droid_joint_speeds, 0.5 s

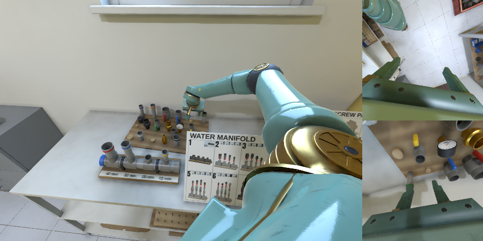R joints 96 65 -122 77 -134 63 -111, 512 -588 147, 26 -43 -86, 84 55 -2, 48. L joints 124 10 63 93 7 135 15, 212 580 529, 0 0 -100, 0 100 0, 110. Torso joints 398. Base. Head -46 40. Camera 106 -61 644, 53 -55 -64, -72 -70 0

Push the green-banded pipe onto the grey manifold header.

[-0.31, -0.05, 0.18, -0.80, 0.76, -0.41, -0.82, 0.56, 0.00, 0.00, 0.00, 0.00, 0.00, 0.00, 0.00, 0.00, 0.000, 0.000, 0.000, 0.000, 0.00, 0.00]
